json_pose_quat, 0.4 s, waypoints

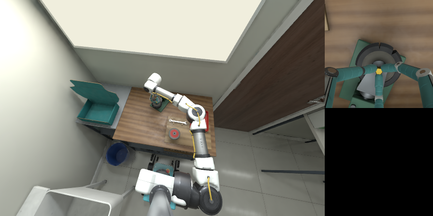R 628 193 102, 0 0 -100, 50 87 0, 8, tips 0 -11 199, 9 5 199, -9 5 199. Camera 108 14 969, 47 11 -87, 23 -97 0
{"arm": {"position": [0.628, 0.193, 0.102], "rotation": [0.001, -0.258, -0.966, 0.000], "gripper": 0.008, "thumb": [0.000, -0.011, 0.199], "index": [0.009, 0.005, 0.199], "middle": [-0.009, 0.005, 0.199]}}

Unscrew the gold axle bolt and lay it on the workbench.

{"arm": {"position": [0.628, 0.193, 0.101], "rotation": [0.002, 0.239, -0.971, 0.000], "gripper": 0.000, "thumb": [0.000, 0.000, 0.196], "index": [-0.004, -0.003, 0.194], "middle": [0.005, -0.003, 0.194]}}
